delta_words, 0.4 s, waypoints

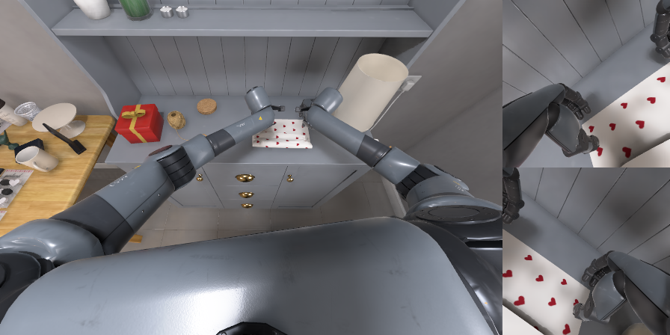R 242 578 562, 1 100 2, 4 -2 100, 42, tips 17 18 124, 26 76 124, 6 76 124, -15 77 121. L 39 578 569, 1 100 2, -1 2 -100, 41, tips 16 -18 124, 26 -76 125, 6 -76 125, -15 -76 121. Base. Camera 1504, 0 88 47, 100 0 0

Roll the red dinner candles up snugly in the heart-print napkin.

R down 24 tipaway 0 close 1t500500500i500500500m500499500r500499500 L down 23 away 1 open 1t500500500i500500500m500500500r500500500 B500500500
